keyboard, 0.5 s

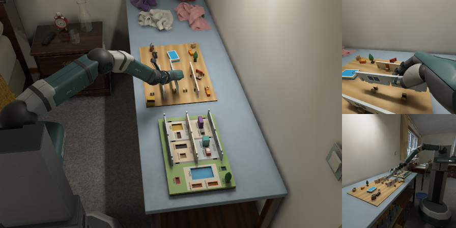R 24 1102 1333, -4 70 71, 100 -4 9, 0, tips 14 39 125, 24 54 126, 6 56 125. Base. Camera 1214, 0 72 69, 100 0 0

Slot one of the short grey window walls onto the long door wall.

> d42 r32 s98 e7 x1 middle 0 -2 0
